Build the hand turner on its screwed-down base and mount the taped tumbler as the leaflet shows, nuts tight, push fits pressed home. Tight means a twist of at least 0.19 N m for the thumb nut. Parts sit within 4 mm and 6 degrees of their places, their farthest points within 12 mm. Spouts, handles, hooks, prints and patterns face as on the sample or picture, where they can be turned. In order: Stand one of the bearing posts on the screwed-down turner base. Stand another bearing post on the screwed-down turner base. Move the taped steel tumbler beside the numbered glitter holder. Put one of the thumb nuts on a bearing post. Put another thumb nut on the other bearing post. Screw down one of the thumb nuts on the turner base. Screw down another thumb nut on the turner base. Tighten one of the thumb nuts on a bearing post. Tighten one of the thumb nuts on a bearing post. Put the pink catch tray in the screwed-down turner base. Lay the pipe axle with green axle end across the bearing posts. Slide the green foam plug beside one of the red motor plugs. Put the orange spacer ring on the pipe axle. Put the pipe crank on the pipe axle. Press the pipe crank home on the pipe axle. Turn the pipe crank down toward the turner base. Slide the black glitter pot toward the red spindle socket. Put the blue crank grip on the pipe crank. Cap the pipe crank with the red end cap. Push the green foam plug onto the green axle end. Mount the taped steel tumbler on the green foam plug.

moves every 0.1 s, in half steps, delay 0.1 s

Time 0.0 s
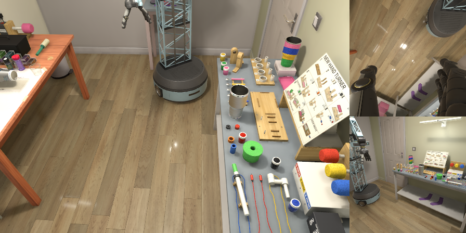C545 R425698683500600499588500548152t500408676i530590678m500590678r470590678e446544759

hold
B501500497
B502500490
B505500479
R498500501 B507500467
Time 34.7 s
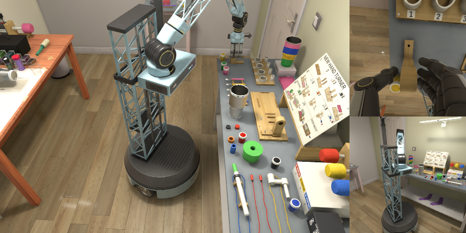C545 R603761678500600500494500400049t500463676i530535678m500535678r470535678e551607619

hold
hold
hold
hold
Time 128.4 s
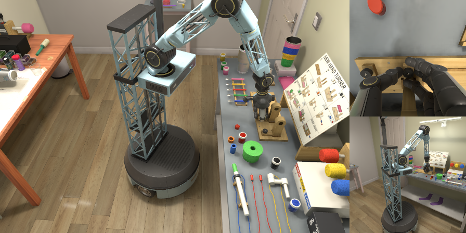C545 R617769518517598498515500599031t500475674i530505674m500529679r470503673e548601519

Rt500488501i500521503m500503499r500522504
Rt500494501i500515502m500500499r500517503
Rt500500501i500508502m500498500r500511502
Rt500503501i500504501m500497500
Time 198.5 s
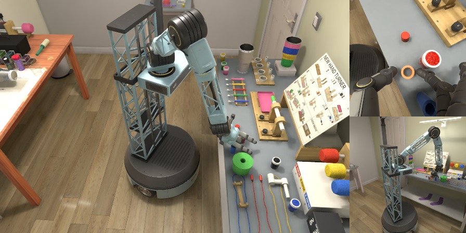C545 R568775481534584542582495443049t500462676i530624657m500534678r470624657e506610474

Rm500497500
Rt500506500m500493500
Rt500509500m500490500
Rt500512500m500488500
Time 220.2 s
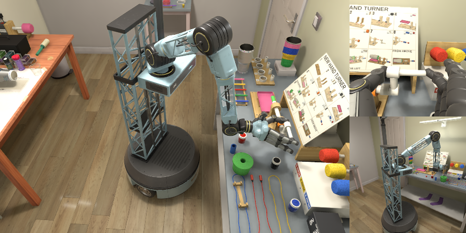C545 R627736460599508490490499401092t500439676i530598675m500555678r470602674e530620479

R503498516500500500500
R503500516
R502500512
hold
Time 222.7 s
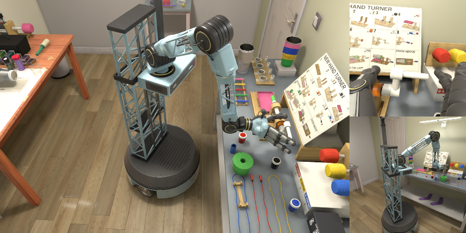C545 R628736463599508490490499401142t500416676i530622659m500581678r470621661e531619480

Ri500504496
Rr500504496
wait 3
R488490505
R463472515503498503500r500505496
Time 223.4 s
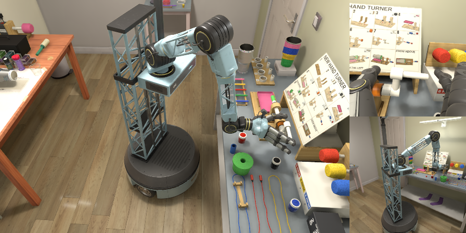C545 R627736463599508490490499401141t500416676i530622659m500581678r470621660e531619480

R437466537504494505500
R423482564505492506500e474454522
R438520579506490508500r500501499
R472562583506490508500
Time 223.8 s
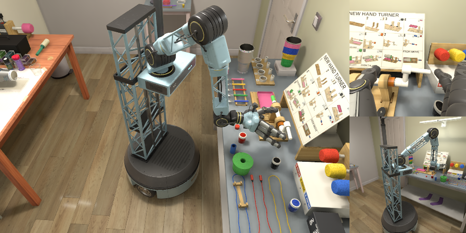C545 R614733474599512494494502400141t500416676i530622659m500581678r470625657e526611483

R508586566505490506500
R536590543505492506500
R546568522
R540538508
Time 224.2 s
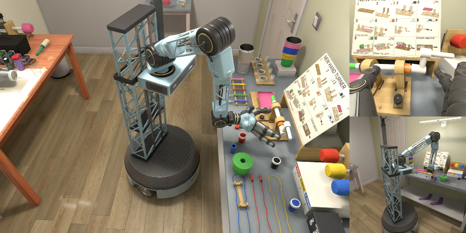C545 R619749484599516500499505400141t500416676i530622659m500581678r470625657e535624479

R530514501500498503500
R520502499
R510500500
hold
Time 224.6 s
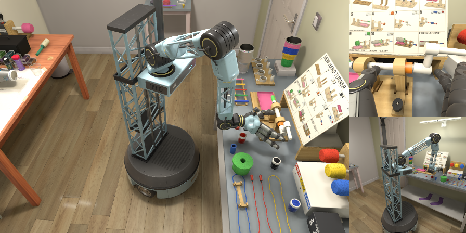C545 R624751484599517501500505400141t500416676i530622659m500581678r470625657e537625479

hold
hold
hold
R509502495t500503500i500503497m500498500
R518504493t500506500m500494500
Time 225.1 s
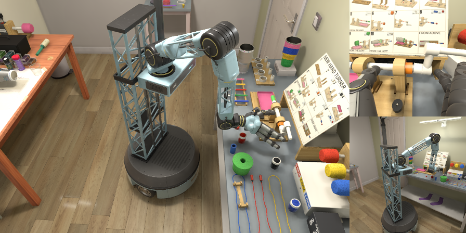C545 R624751483598517501500505400141t500417676i530622659m500581678r470625657e537625479

R522506495502500499500t500509500m500491500
R519504498t500511500i500503497m500489500
R519504498m500490500
R519502495t500512501m500496500
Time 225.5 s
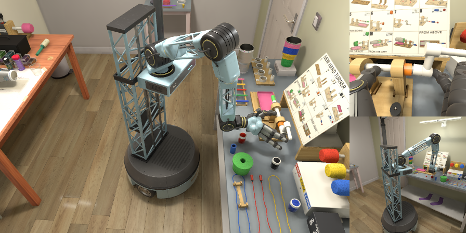C545 R626752483599517503502506400129t500418674i530621660m500571678r470625657e538627478

R515502493t500514502m500502500
R513502494497508500500t500506503m500495501
R512502493t500516504i500501499m500479501r500496503
Rt500529505i500498502m500459498r500493506
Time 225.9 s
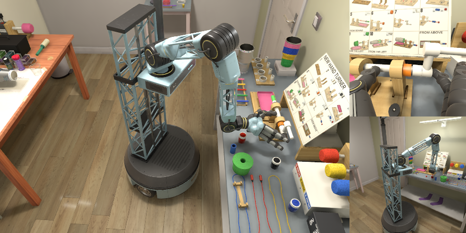C545 R627752482599517504503506400127t500416674i530620661m500567679r470624658e538627478

Rt500540504i500494505m500450494r500493506
Ri500493506m500455494r500492506
Rt500539502i500492506m500457493r500492506
Rt500531501i500493505m500464494r500492506
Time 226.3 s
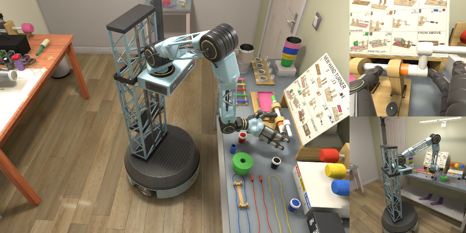C545 R626752481598517506505506400108t500426676i530613667m500558679r470614665e537627478

Rt500498500i500502498m500513499r500503498
R518504509i500504497m500518498
Rm500518498r500505496
R517502504t500497500m500514498
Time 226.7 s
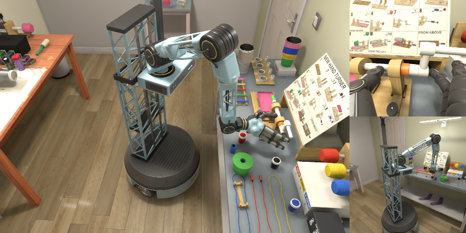C545 R626752481598517505504506400123t500425676i530615665m500572678r470616664e537627478

Rm500505500
Rm500502501
Rm500499502
hold
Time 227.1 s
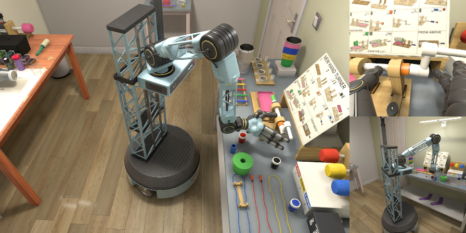C545 R626752481598517505504506400131t500423675i530615665m500577679r470617663e537627478

hold
hold
hold
R521502503t500505501i500509492m500500499r500508494
R525504502t500509501m500497499
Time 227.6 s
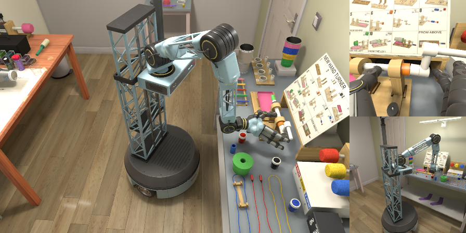C545 R626752482598517505504506400132t500421675i530617664m500576679r470618662e537627478

R528504503t500513501i500508493m500493499
R530504501t500514501m500491499
Rt500514502m500490499
Rm500489500
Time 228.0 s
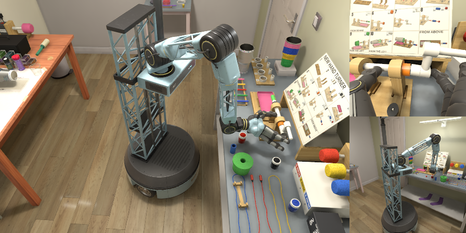C545 R627752482598517507506507400122t500422673i530624657m500567678r470624657e537628478

R527502498t500514503m500495500
Rt500515503m500500501
R526502500t500517502m500501500
Rt500518502
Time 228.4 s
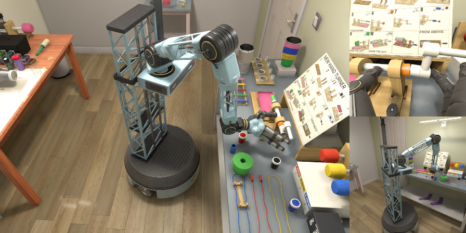C545 R627752482598517508507507400120t500422673i530624657m500566678r470624657e537628477

Rt500509503m500494500
Rt500518504i500495504m500478500r500496503
Rt500530503i500493506m500461497r500493506
Rt500541502i500493506m500450492r500493506
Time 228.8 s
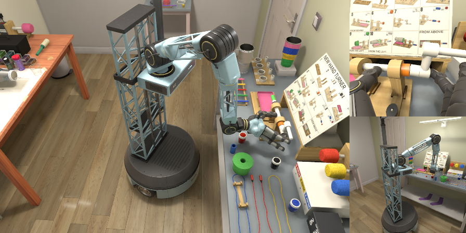C545 R627752481598517507506506400117t500421673i530621660m500561678r470621660e537628477

Ri500492506r500492506
Rt500544501i500492506m500451491r500492506
Rt500542500i500492506r500492506
Rt500538500i500492505m500457492r500492505
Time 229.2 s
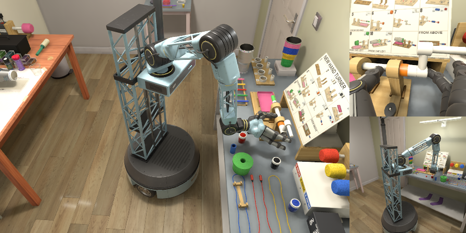C545 R627752481598517508507505400107t500427674i530612667m500557678r470612667e537627477

Rt500535500i500492505m500460493r500492505
Rt500531501i500492505m500465495r500493504
Rt500527502i500492505m500471497r500492504
Rt500523502i500493504m500476498
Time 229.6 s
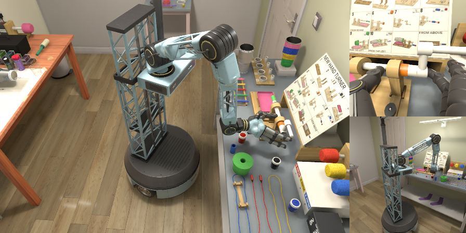C545 R627752481598517508507505400106t500428674i530603673m500557678r470603672e537627477

Rt500521502i500496502m500479498r500494503
Rt500519502m500480499r500494503
Ri500499500m500481499r500495502
Rt500499500m500511500r500501499
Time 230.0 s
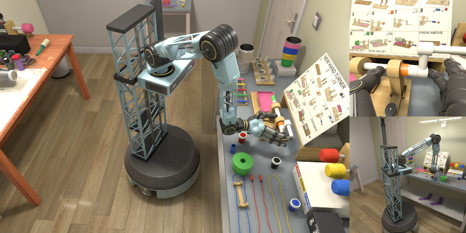C545 R627752481598517508507505400108t500428674i530598675m500559678r470596676e537627477

Rt500501500m500516498
R529506504t500501500i500501500m500518497
Rm500514498
Rm500505501r500501500
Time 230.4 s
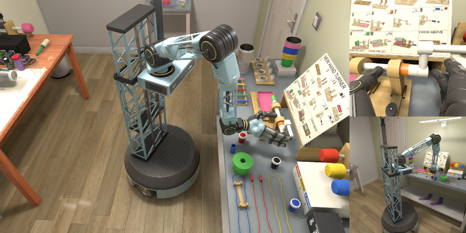C545 R627752481598517508507507400127t500425672i530599675m500576676r470598674e537628477

hold
hold
Rm500498501
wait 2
R515502509496514501500
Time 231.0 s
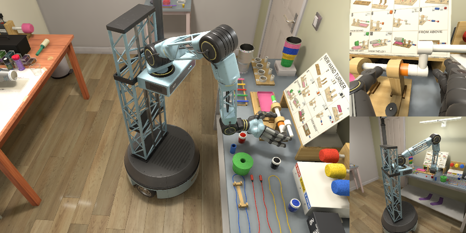C545 R627752481598517508507507400128t500425672i530599675m500576678r470599674e537628477

R503502510
R498506510497512500500
R497508505
R490508498e510504502
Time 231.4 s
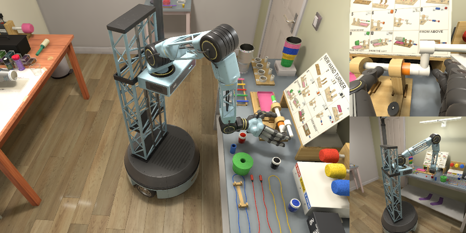C545 R626753482598517506505506400126t500427673i530599675m500576678r470599674e537628477

R479502494
R462496492
R447490492
R435486494
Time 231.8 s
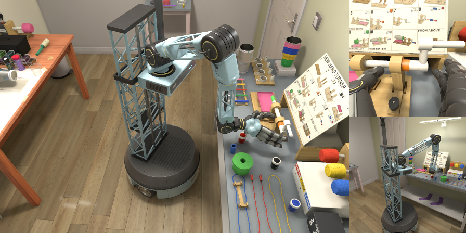C545 R621753481599517503502506400125t500428674i530599675m500576678r470599674e535627476

R430484500m500501500
R435480499
R445478499
R467486498
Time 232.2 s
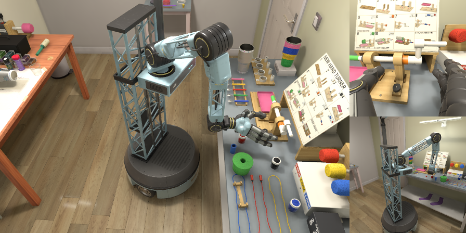C545 R608749481599517502501505400125t500428674i530599675m500577678r470599674e528622475

hold
R500500500
hold
hold
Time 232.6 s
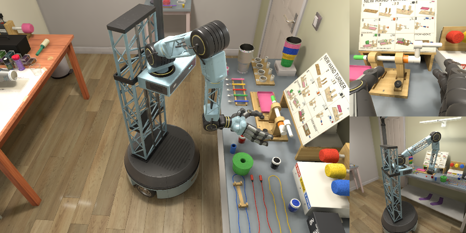C545 R605748481599517502501505400125t500428674i530599675m500577678r470599674e527622475

hold
R510490490500502503500t500495502i500526482m500499500r500526482
R518478478498504507500t500498502m500496500
R535460461496506514500t500503502m500492500
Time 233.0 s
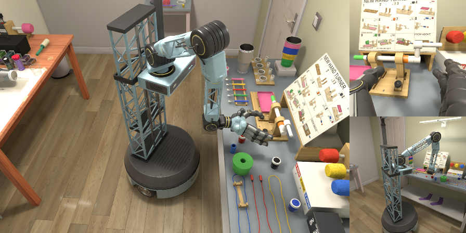C545 R606747479598518501500505400127t500426675i530611668m500576678r470611668e527619477

R548448448494508518500m500495500
R557446443494510518500t500503502i500501499m500490502r500500501
R556454449494510518500t500493500i500501499m500500499r500501500
R555470460496508514500t500496499m500498499e508462550
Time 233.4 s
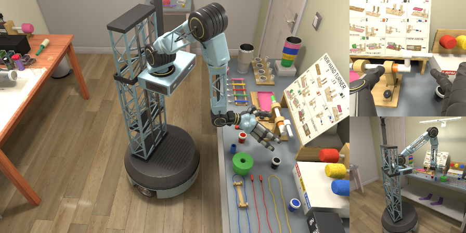C545 R615738469596528496495502400117t500428677i530623658m500568679r470624658e525605489

R551482468498506510500t500501499i500502498m500499499e514480535
R547500482498504507500t500506500
R541508490t500505500m500496500
R532510497t500514501i500499500m500479500r500499501
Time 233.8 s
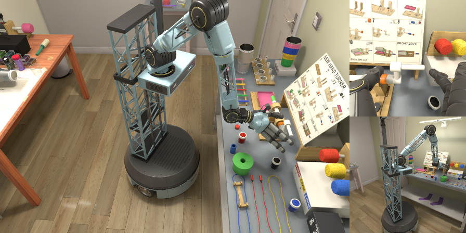C545 R625735463594534492492500400116t500428676i530622659m500567678r470623658e529604493

R520508499t500501500i500503498m500501500r500502498
Rm500503500r500502498
R501502502t500497499m500511499
Rm500505499
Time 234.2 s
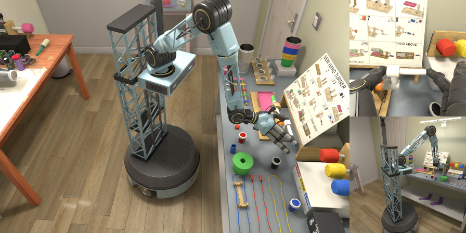C545 R629737463594534492491500400109t500431677i530622659m500563678r470623659e530605493

Rr500503497
hold
R500498500t500506500m500495500r500502498
R503496500t500510500m500492500
R503496500502498499500t500512500m500489500
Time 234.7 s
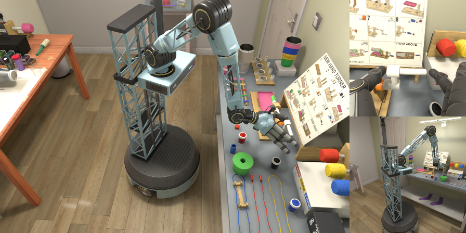C545 R629736463594534492491499400108t500434676i530624658m500564678r470622659e530605493

Rm500489500
Rt500494500m500494500
Rt500497500i500500499m500494500r500502498
Rt500502500i500497502m500489500r500499501
